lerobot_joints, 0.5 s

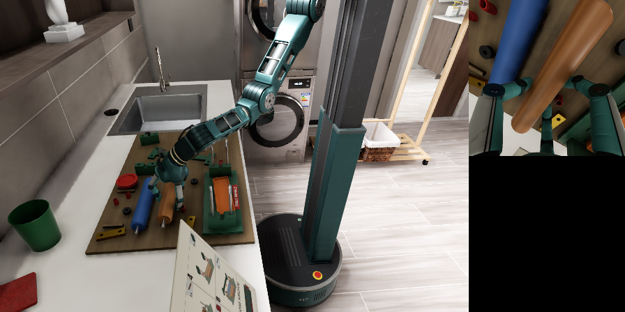R joints -44 37 52 -40 -55 -123, 545 350 56, 18 1 -98, -98 -1 -18, 57, tips 0 -35 153, 32 19 153, -33 19 152. Torso joints 835. Base. Camera 364 1038 672, -3 -83 -56, -100 5 -2
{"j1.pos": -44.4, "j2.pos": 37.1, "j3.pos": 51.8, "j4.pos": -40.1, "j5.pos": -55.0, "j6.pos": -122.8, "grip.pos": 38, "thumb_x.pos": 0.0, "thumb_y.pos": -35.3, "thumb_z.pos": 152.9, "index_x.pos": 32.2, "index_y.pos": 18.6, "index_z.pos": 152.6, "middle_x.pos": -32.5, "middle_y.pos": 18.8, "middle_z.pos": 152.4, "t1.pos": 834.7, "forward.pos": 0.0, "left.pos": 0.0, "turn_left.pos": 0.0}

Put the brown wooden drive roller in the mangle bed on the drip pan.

{"j1.pos": -49.0, "j2.pos": 35.8, "j3.pos": 79.2, "j4.pos": -37.8, "j5.pos": -78.3, "j6.pos": -137.0, "grip.pos": 30, "thumb_x.pos": 0.0, "thumb_y.pos": -25.0, "thumb_z.pos": 150.2, "index_x.pos": 30.1, "index_y.pos": 17.1, "index_z.pos": 152.0, "middle_x.pos": -29.2, "middle_y.pos": 16.7, "middle_z.pos": 152.3, "t1.pos": 834.7, "forward.pos": -0.2, "left.pos": 0.0, "turn_left.pos": 0.0}
